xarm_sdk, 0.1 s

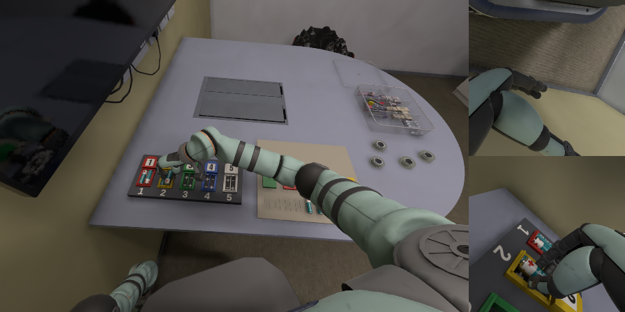R 484 72 794, -2 24 -97, 35 91 22, 9, tips 13 27 105, 17 48 106, 4 49 105. L 109 305 468, -79 60 -5, 8 19 98, 81, tips 13 10 103, 18 -89 104, 3 -90 105. Base. Head -17 46. Camera 151 -23 1326, 54 -21 -81, -29 -96 5
right.set_servo_cartesian([484.3, 71.6, 793.9, 167.1, -5.9, 160.5])
right.set_gripper_position(94)
right.move_thumb(13.3, 27.0, 105.0)
right.move_index(17.4, 48.2, 106.1)
right.move_middle(3.5, 48.9, 105.0)
left.set_servo_cartesian([109.1, 304.7, 468.3, 92.8, -11.6, -127.8])
left.set_gripper_position(850)
left.move_thumb(12.8, 10.3, 103.3)
left.move_index(17.8, -89.0, 104.3)
left.move_middle(3.5, -89.5, 105.3)
base.move(0.0, 0.0, 0.0)
head.move(-17.2, 45.8)

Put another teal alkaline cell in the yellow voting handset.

right.set_servo_cartesian([485.8, 71.6, 792.3, 167.0, -3.5, 160.5])
right.set_gripper_position(0)
right.move_thumb(15.7, 43.2, 99.9)
right.move_index(17.5, 37.1, 102.1)
right.move_middle(3.9, 44.1, 102.8)
left.set_servo_cartesian([109.1, 304.5, 468.4, 92.9, -11.6, -127.8])
